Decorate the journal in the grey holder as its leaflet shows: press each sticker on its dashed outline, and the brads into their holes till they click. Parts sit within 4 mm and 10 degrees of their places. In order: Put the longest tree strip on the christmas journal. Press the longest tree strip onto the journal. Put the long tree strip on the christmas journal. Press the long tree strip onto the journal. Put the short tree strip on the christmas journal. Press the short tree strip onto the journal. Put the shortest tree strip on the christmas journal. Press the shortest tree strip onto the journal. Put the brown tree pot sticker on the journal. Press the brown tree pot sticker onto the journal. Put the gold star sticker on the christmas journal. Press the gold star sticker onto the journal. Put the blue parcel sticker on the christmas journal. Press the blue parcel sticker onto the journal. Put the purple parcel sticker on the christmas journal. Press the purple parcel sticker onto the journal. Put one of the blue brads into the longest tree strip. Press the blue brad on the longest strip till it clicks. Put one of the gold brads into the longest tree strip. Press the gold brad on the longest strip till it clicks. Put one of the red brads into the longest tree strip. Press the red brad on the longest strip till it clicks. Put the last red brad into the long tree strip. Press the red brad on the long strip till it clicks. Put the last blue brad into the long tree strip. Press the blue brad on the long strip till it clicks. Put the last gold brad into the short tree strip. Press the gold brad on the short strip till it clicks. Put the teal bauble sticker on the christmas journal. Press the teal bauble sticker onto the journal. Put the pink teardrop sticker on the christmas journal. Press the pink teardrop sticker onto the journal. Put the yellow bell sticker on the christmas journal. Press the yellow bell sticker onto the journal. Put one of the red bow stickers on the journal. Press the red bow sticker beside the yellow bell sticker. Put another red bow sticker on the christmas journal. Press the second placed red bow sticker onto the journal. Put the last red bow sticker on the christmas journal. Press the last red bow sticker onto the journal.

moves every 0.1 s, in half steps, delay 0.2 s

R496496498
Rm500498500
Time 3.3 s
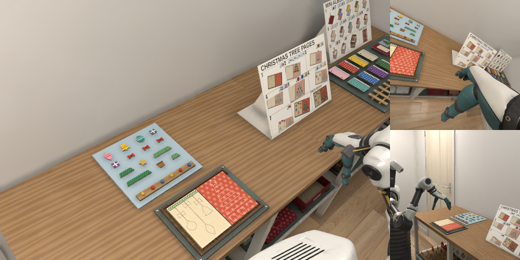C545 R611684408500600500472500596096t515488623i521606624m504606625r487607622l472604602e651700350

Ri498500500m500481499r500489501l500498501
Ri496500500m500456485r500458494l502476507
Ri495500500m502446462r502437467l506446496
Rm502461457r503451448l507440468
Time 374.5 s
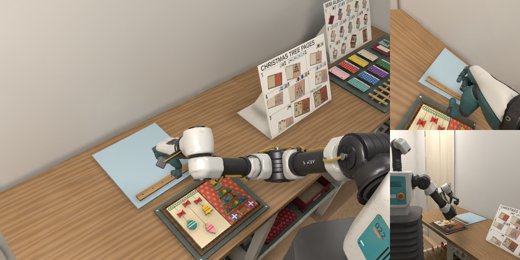C545 R499713419501600499435502576028t516517606i516577608m506544575r490540566l479538559e583701422

R564498474
R541498480
R521500487
hold
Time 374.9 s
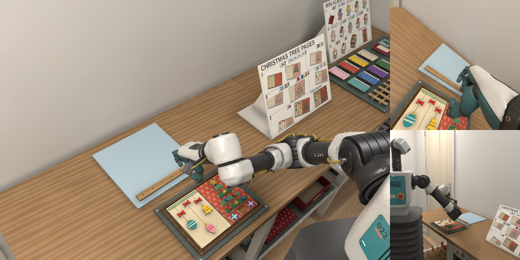C545 R513713415500600500435500576028t516517606i516577608m506544575r490540566l479538559e595697430

hold
hold
hold
hold
hold
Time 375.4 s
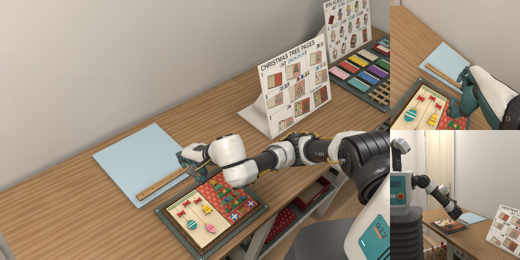C545 R514713415500600500435500576028t516517606i516577608m506544575r490540566l479538559e595697431

R499498493
hold
hold
hold
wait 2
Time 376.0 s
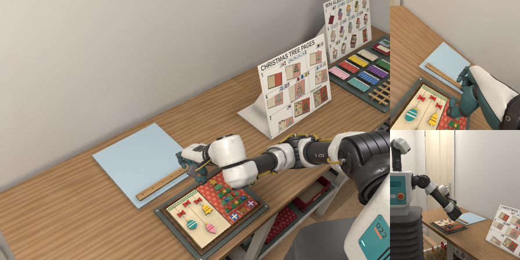C545 R514713414500600500435500576028t516517606i516577608m506544575r490540566l479538559e595698429

hold
hold
hold
hold
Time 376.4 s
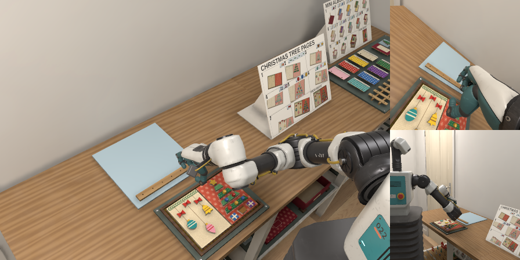C545 R514713414500600500435500576028t516517606i516577608m506544575r490540566l479538559e595698429

hold
hold
hold
hold
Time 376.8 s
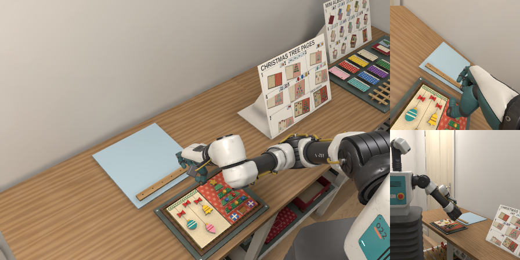C545 R514713414500600500435500576028t516517606i516577608m506544575r490540566l479538559e595698429

done
